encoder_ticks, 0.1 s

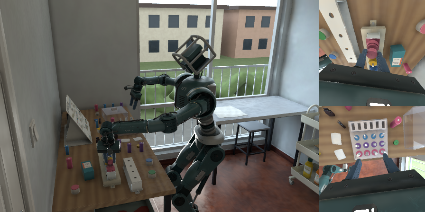R joints 73 69 -67 118 -105 90 26, 444 -317 200, 26 -4 -96, 33 -94 13, 62. L joints 84 49 -90 56 103 -84 92, 563 383 134, -1 -23 -97, 100 -6 0, 29. Torso joints 373. Base. Camera 431 1626 853, -9 -94 -32, -100 10 1
2875,2837,1283,3387,855,3070,2344,62,3005,2604,1029,2686,3215,1094,3099,29,373,0,0,2048

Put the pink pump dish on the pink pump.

2875,2837,1283,3387,855,3070,2344,62,2999,2585,1033,2654,3213,1075,3009,15,373,0,0,2048
